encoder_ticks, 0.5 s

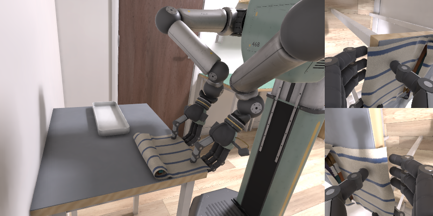R joints 89 5 -130 126 -71 -55 36, 408 -49 3, 56 9 -83, -83 6 -55, 35, tips 0 -27 144, 23 25 146, 0 26 146, -23 27 146. L joints 87 17 -129 130 -69 -61 26, 409 99 4, 56 -8 -82, 83 6 56, 35, tips 0 28 144, 23 -26 146, 0 -25 146, -23 -25 146. Torso joints 710. Base. Camera 751 528 380, -38 -85 -36, -92 37 9
3065,2100,569,3481,1238,1417,2459,35,0,-27,144,23,25,146,0,26,146,-23,27,146,3037,2245,581,3528,1263,1354,2339,35,0,28,144,23,-26,146,0,-25,146,-23,-25,146,710,0,0,2048

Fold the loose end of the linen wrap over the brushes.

3068,2090,574,3495,1208,1420,2497,21,0,-19,144,23,16,146,0,18,146,-23,19,146,3037,2230,588,3540,1217,1356,2392,21,0,21,144,23,-19,146,0,-18,146,-23,-15,146,710,0,0,2048
